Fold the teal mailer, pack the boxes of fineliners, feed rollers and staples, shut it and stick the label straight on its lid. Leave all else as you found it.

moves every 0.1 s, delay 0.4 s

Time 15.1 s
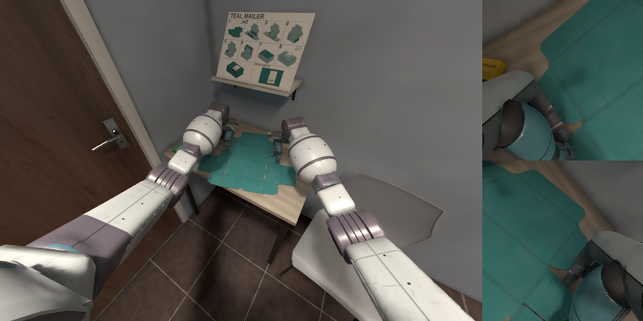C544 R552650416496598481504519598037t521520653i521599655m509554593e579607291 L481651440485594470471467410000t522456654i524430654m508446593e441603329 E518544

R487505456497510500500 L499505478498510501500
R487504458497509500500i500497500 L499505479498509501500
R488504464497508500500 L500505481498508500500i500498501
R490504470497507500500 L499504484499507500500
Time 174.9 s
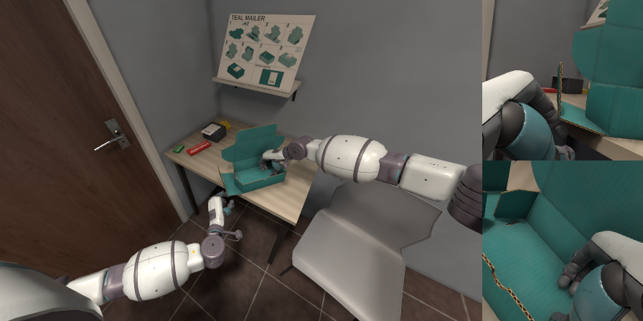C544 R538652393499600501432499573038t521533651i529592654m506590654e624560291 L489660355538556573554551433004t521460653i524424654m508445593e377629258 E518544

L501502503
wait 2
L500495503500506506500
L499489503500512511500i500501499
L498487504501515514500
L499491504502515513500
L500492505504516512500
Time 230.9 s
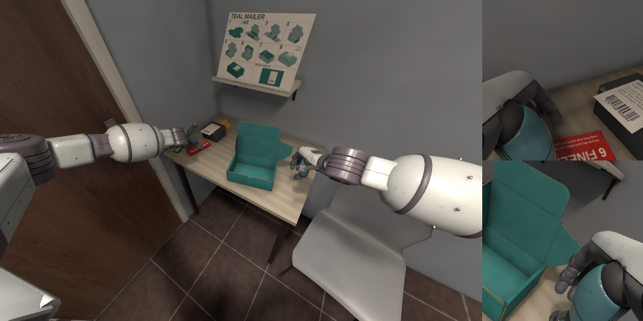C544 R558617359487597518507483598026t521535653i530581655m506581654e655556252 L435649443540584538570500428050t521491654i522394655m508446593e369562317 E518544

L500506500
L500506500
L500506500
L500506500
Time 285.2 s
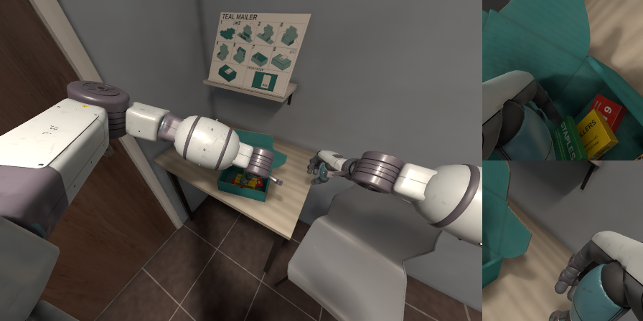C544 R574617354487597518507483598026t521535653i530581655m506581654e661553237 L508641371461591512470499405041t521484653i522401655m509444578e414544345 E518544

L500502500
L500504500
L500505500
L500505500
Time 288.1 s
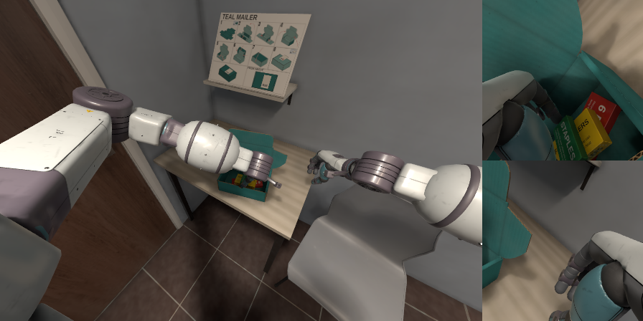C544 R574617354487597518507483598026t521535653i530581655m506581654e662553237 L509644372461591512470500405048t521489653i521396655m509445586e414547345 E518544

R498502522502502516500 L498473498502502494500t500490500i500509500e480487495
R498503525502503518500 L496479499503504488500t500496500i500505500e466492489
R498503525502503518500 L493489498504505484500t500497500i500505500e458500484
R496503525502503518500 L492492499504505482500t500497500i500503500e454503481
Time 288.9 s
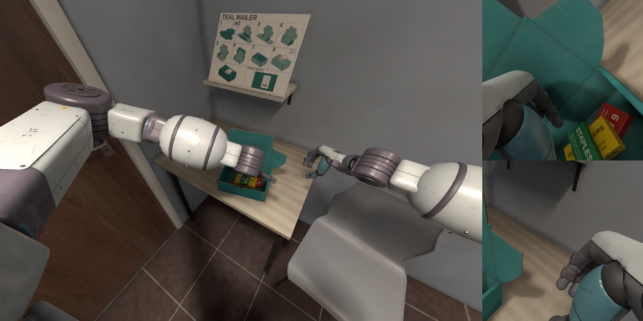C544 R572618365464591521515483597039t521528653i530588655m506588655e660557239 L508635372475595518466508406035t522480653i521404655m509446593e402544341 E518544

R496504525502503518500e492515510 L498504507513504486500t500501500i500497500m500500501
R496504525502504518500e491514512 L500509511516502489500i500498500
R497504520501503514500e492512509 L502509510514501493500t500501500
R499503510501502507500e495509504 L502507506508500496500
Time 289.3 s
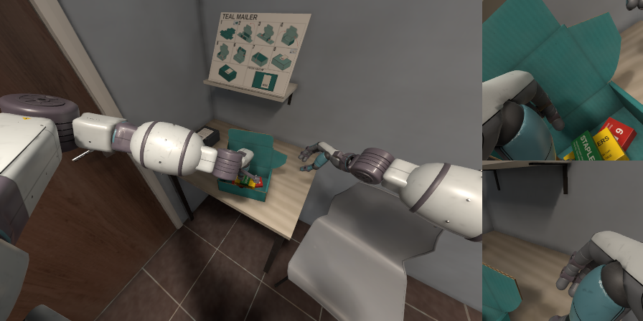C544 R570618375443579524522486596039t521528653i530588655m506588655e658562241 L507631372501597524464523410027t521476653i522410654m509446592e385547332 E518544

R501500503501501502500e499505500
Re500503499
hold
hold
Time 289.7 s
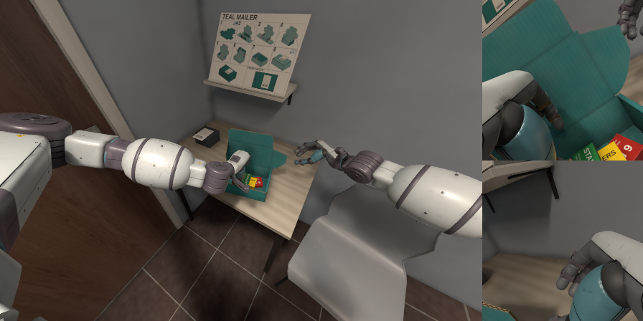C544 R567619384427563528529491595039t521528653i530588655m506588655e655567246 L507633375517590541465545417030t521477653i522407655m509446593e380556326 E518544

hold
hold
hold
R499500500
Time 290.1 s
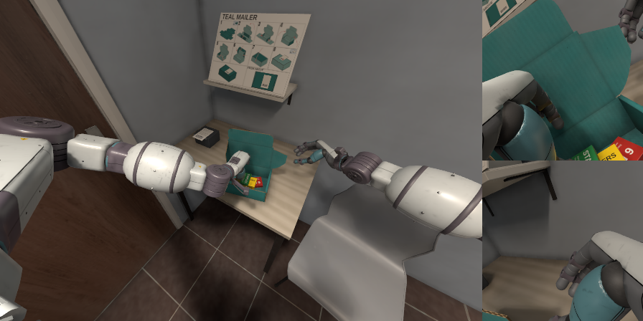C544 R567619385427561529530491595039t521528653i530588655m506588655e655568246 L508634376518588544467547419030t521477653i522407655m509446593e380557327 E518544

hold
hold
L500501501
L500507504
L501513506
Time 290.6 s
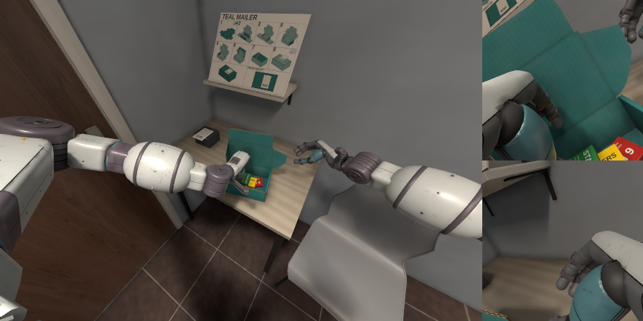C544 R567619385427561529530491595039t521528653i530588655m506588655e654569246 L508634376518588544467547419030t521477653i522407655m509446593e380557326 E518544

L501515505
L500513502
Lt500504501
L499508501t500508502
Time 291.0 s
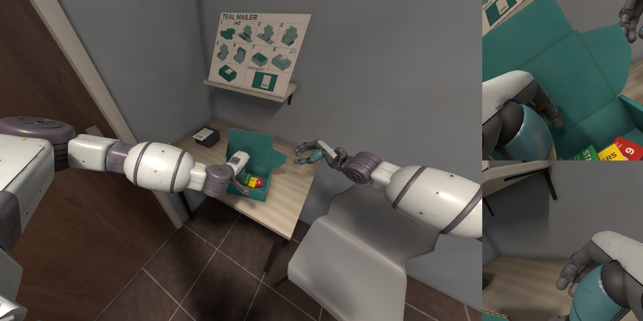C544 R567620385427561529530491595039t521528653i530588655m506588655e654569246 L508635377518588544467547419030t521477653i522407655m509446593e380557326 E518544

L500506502t499511502
Lt499514502
L499507501t499515502
Lt499516502
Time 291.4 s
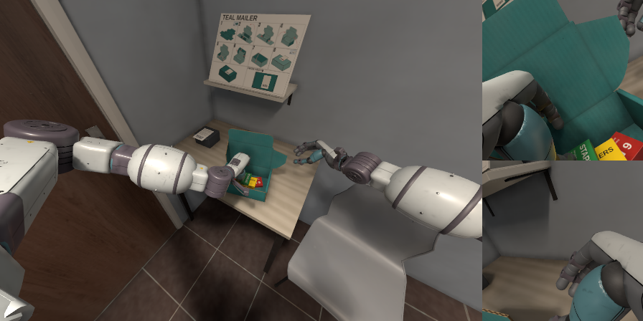C544 R567619386427561529530491595039t521528653i530588655m506588655e654569247 L508638378518588543466547418022t522469652i522407655m509446593e381559327 E518544

Lt499517502
Lt499518502
R499501502 Lt499519502
R489502509 Lt499520502
R478503516 Lt499521501
R468506514499499500500 Lt499522501
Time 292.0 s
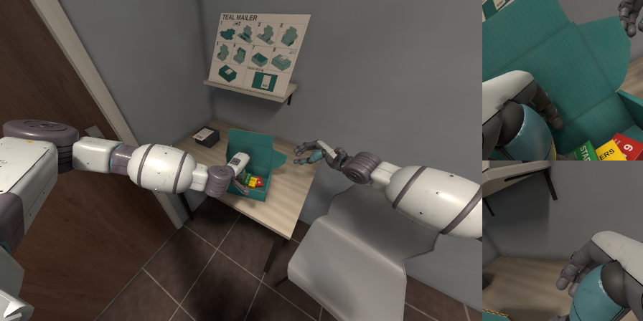C544 R567619386427561529530491595039t521528653i530588655m506588655e654569247 L508637378519588543467547418024t522471652i522407655m509446593e381559327 E518544

R467509507 Lt498522501
R473509494 L499508499t498523501
R481506484 Lt498524501i499499500
R486503478 L499508499t498525500i499499500
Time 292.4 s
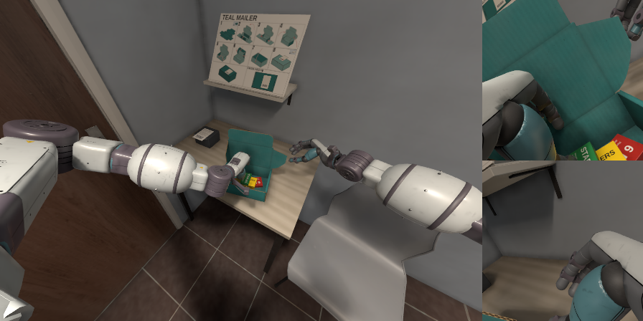C544 R561620389426561529530491595039t521528653i530588655m506588655e652571250 L508637379519588544467547419025t522472653i522407655m509446593e381559327 E518544

R487502477e502515484
R485501478e501513486 L498508499500500501500t498525500i499497500
R481500482t501496501e498513491 Lt498524500
R476499489e494513499 Li499496500
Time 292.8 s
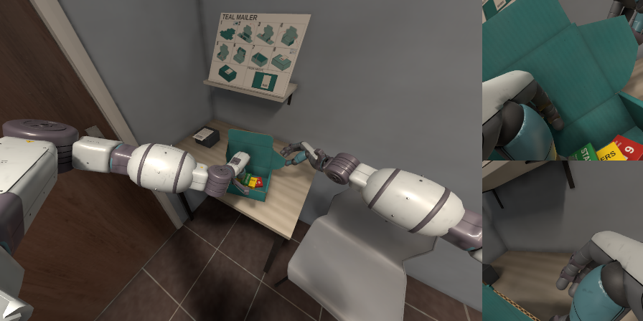C544 R551623384426562528529492595038t521529653i530588655m506588655e648581250 L508637379519588544467547418026t522474653i522409655m509446593e381559327 E518544

R473498496t502495501e490512506 L499509500
R472496503t502495501e488510513 Li499496500
R474493510e487507518 L498508501i499496500
R477493515e486505521 Lt499518500
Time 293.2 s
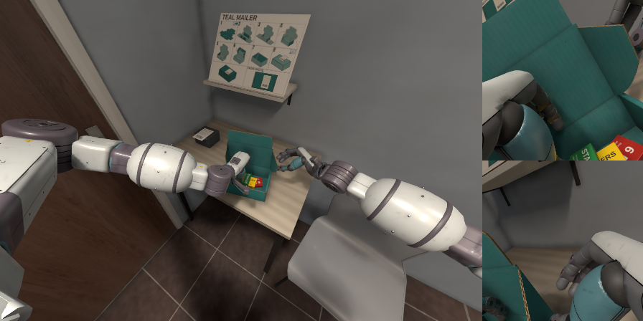C544 R545623377427562528530491595037t520531653i530588655m506588655e648585246 L508636378518588543467547418030t521478653i522409655m509446593e381559327 E518544

R479491516e487503520 Lt499517500
R487494511t502500500e491501513 L499509501i500499500
Rt503501500e496501505 L499509500t498514500i500502500
L499508500t498513500
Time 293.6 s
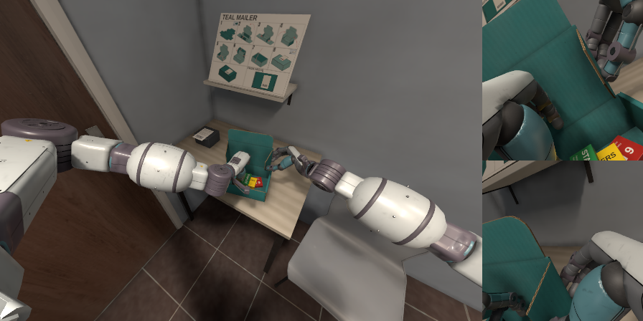C544 R535621378426562528529492595042t521526654i530589655m506588655e644589251 L508636378518588543466547418034t521481654i521406655m509446593e381558327 E518544

Rt502502500 Lt498512500
R500501502t501503500 Lt499511500i500501500
Lt499510500i500501500
Rt501503500 Lt499509500
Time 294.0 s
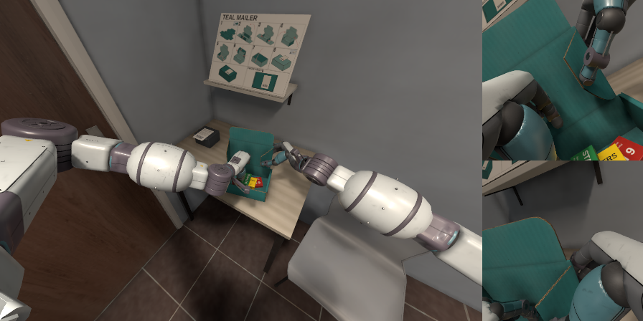C544 R530619382426562528529492595043t522525654i530588655m506588655e640590256 L508636378518589543467547418036t521482654i521405655m509446593e381558327 E518544

Lt499508500
Rt500503499 Lt499507500
Rt499502500i500496500m500496500 Lt499507500
Rt499501500i500494500m500495500 Lt499506500
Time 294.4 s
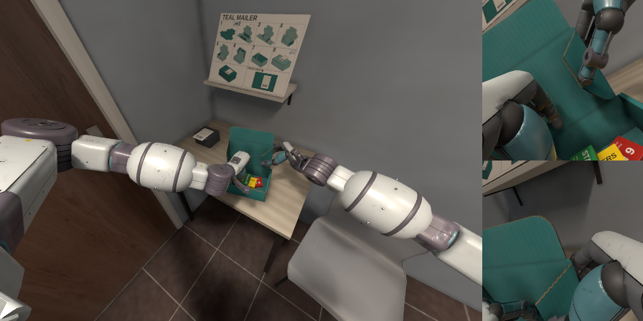C544 R530619382426562528529492595041t522527654i530588655m506588655e640590256 L508636378518588543466547418035t521482654i521406655m509446593e381558327 E518544

Ri500499500m500495500 L499507501t499506500
Rm500495500 Lt499505500
Rt500503499i500497499m500500499 L499507501t499505500
Rt501516496i499488497m500496498 L499508501t499504500
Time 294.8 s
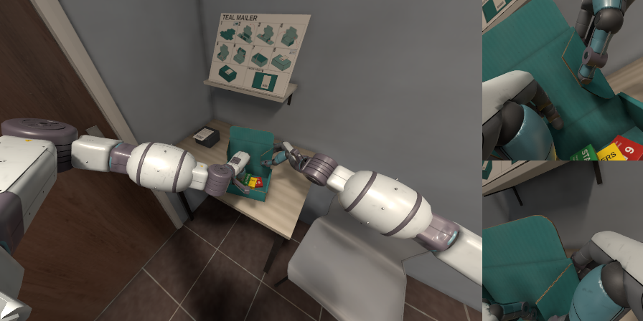C544 R530619382426562528529492595039t522528654i530587655m506586655e640590256 L508636378518589543466546418034t521481653i521407655m509446593e381558327 E518544

Rt502529492i499481495m500492497 Lt499504500
Rt504535489i499477493m501489496 Lt499504501
Rt503525492 Lt499504501
Ri500483494m500493498 Lt499503501
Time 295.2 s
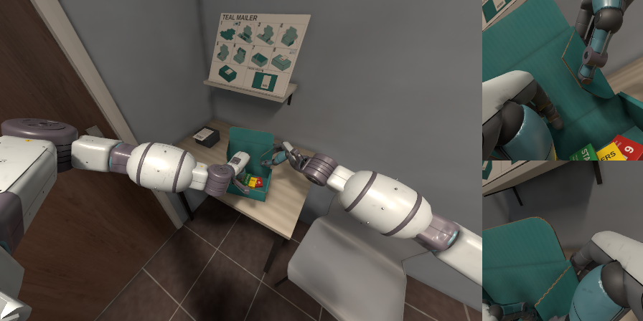C544 R530619382426562528529492595036t521527654i530585655m506584654e640590256 L508636378518589543466546418033t521480653i521407655m509446593e381559327 E518544

Rt501511497m500494499 L499508502
Rt500506499i500487496m500495500
Rt500507498i500487496m500495499
Rt500509498i500486496m500494499 Lt500504500
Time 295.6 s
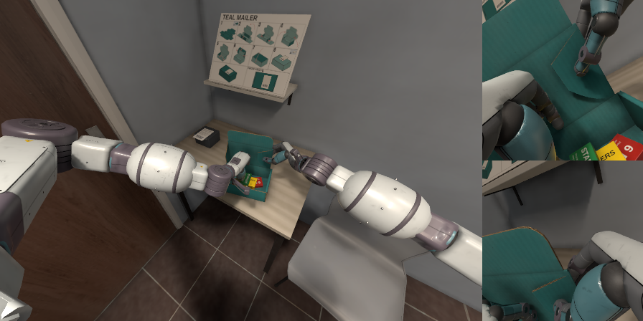C544 R530619382426562528529492595003t523551648i529572652m506575651e640590256 L508636378518589543466546418031t521478653i522407655m509446593e381559327 E518544

Rt500511497m500494498
Rt500506499i500494498m500497499
Rt500500499i500501499m500501499
Rt500500499 Lt500504501
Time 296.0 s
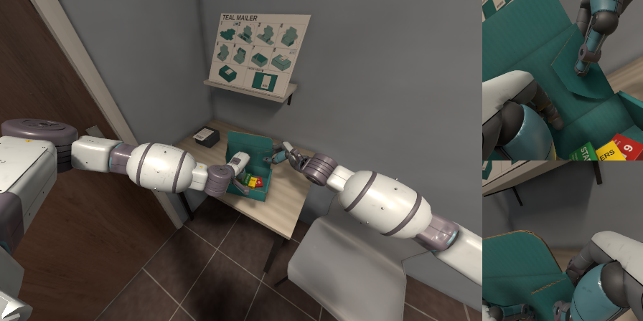C544 R531619382426562528529491595003t522548650i530570653m506572653e640590256 L508636378518589543466546418030t521477653i522408655m509446593e381559327 E518544

Rt500499499i499501499m500501499 Li500499500
Ri499501500m500501500 L500508503
Rt500499500m500502500 Lt500504501
Rt500495500i500505500m500505500 Li500499500
Rt500487502i501511501m500511501 Lt500504501
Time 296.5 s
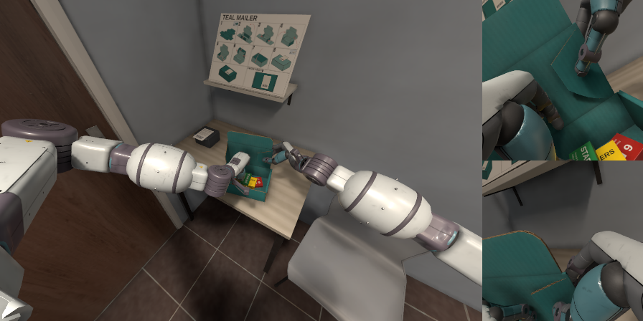C544 R530619382426562528529492595006t522547650i530572653m506574652e640590256 L508637378518589543466547418030t521477653i522408655m509446593e381559327 E518544

Rt500480503i501517501m500513502
Rt500480503i501514501 L499508502
Rt500484502i500506501m500504501
Rt501490501i500500501 Li500501500
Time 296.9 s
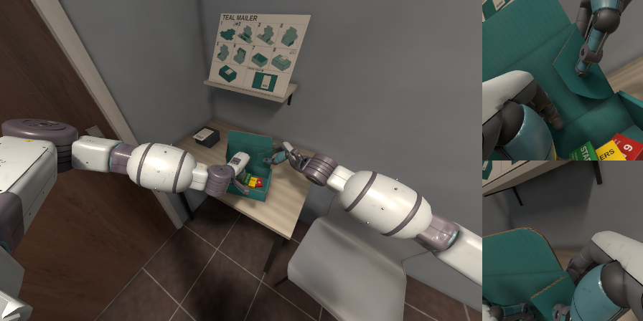C544 R530619382426562528529491595014t521543650i529576653m506578652e640590256 L508637378518589543466546418030t521477653i522407655m509446593e381559327 E518544

Ri500498500
Rt501499500
R500501501t501502500 Lt500505500
R501501499t500504500
